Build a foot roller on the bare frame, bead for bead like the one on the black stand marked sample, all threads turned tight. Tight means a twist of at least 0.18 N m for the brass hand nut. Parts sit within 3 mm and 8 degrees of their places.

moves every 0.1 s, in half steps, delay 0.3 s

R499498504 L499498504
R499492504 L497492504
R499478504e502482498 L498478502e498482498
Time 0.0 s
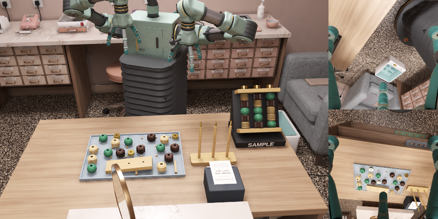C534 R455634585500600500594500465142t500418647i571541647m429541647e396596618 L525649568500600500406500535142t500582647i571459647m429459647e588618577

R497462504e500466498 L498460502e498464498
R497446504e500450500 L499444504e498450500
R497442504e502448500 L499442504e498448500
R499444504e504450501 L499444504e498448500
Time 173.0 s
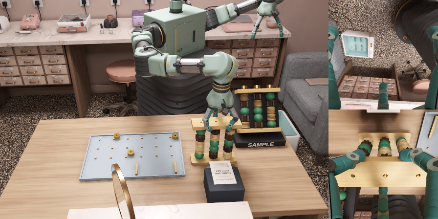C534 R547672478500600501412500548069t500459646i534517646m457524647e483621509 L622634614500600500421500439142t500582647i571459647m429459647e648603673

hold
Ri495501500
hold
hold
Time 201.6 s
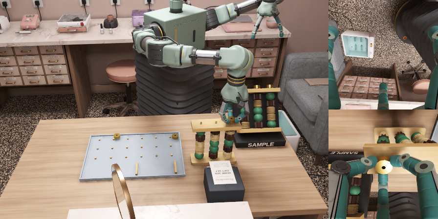C534 R560669482500600500418500557022t500481646i517510645m484509646e495614512 L622634614500600500421500439142t500582647i571459647m429459647e648603673

R496500501500630500500
R496500501500628500500e506524499
R496500501500628500500
R496500501500628498500
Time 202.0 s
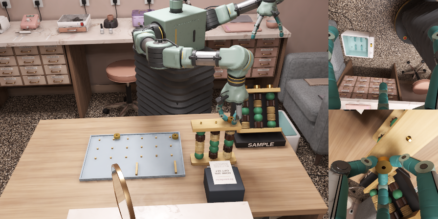C534 R560669482500600500488500599022t500481646i517510645m484509646e495616511 L622634614500600500421500439142t500582647i571459647m429459647e648603673

R496500503500628498500
R496500503500628500500
R496500503502628500500
R498500502502630500500
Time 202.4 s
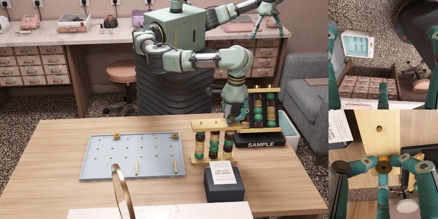C534 R560669482500600499566500575022t500481646i517510645m484509646e495619511 L622634614500600500421500439142t500582647i571459647m429459647e648603673

R498500502500628498500
R498500502500628500500
R497500504500620500500
R498500502500582500500
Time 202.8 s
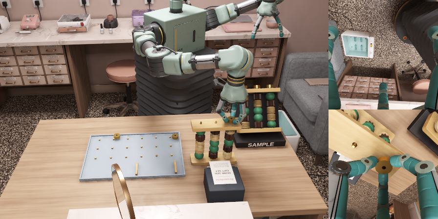C534 R559669482500600500600500500022t500481646i517510645m484509646e496622510 L622634614500600500421500439142t500582647i571459647m429459647e648603673

hold
hold
hold
R500498502500492500500t500508496i489494495m511494495
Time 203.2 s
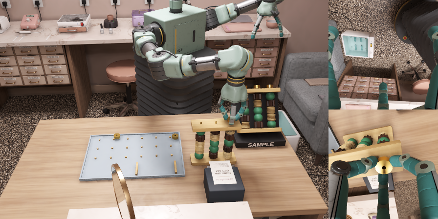C534 R559669482500600500574500432022t500481646i517510645m484509646e496625510 L622634614500600500421500439142t500582647i571459647m429459647e648603673

R500496502500482500500t500503499i496498499m504498499
R500494502500464500500t500499500i501500500m499500500
R498494502500444500500t500498500i502501500m499501500
R498494502500414500500t500497500i503501500m498502500e504492503
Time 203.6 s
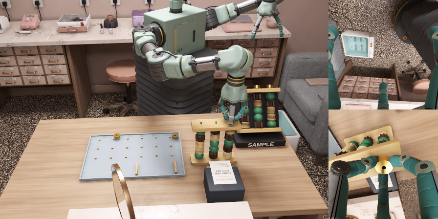C534 R559669482500600500572500430022t500481646i517510645m484509646e496626510 L622634614500600500421500439142t500582647i571459647m429459647e648603673

R497496504500390498500t500496500i504502500m498503500
R497496504500376500500t500494500i506503500m494504500
R498496502500372500500i504502500
R498496502500372500500t500497500
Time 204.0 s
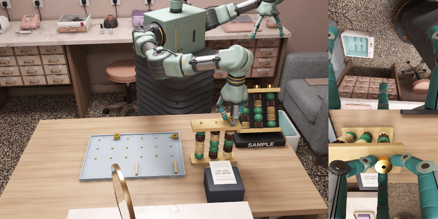C534 R559668482500600500591500459027t500479646i520511646m482510646e496624510 L622634614500600500421500439142t500582647i571459647m429459647e648603673

R498498502500372500500i500501501
R498498502500372500500t500499501
R498498502498372500500
R498498502498372500500
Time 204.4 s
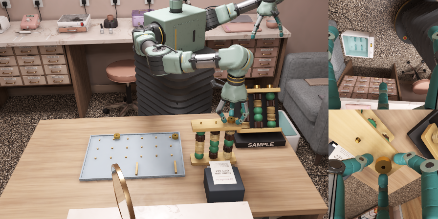C534 R560668482500600500592500540039t500473646i524514646m476514646e495620511 L622634614500600500421500439142t500582647i571459647m429459647e648603673

R496498501500372500500
R496496501500372500500
R498496502500372500500
R498496502500372500500
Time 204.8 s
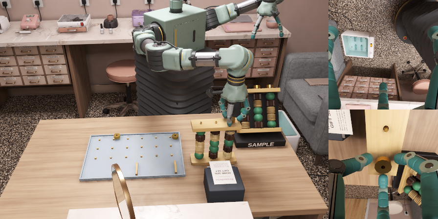C534 R560668482500600499532500595040t500472647i524515647m476514646e495617511 L622634614500600500421500439142t500582647i571459647m429459647e648603673

R498498502500372500500e508496503
R498498502500372500500
R498498502500372500500
R498498502498372500500
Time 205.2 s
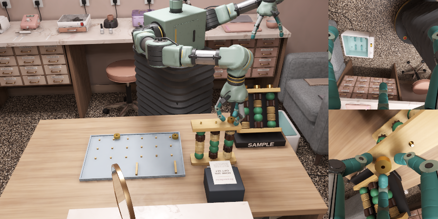C534 R559668482500600500450500587040t500472647i524515647m476514646e495614512 L622634614500600500421500439142t500582647i571459647m429459647e648603673

R498498502500372500500
R496498501500372500500
R498496502500372500500
R498496502500372498500
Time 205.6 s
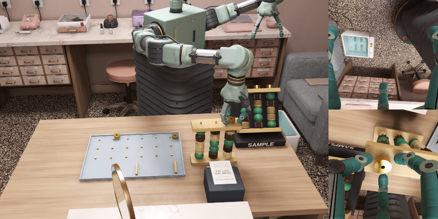C534 R560668482500600500402500520040t500472647i524515647m476514646e495612512 L622634614500600500421500439142t500582647i571459647m429459647e648603673

R498498502500372500500
R496498501500372500500
R496498501500372500500
R498496502500372500500
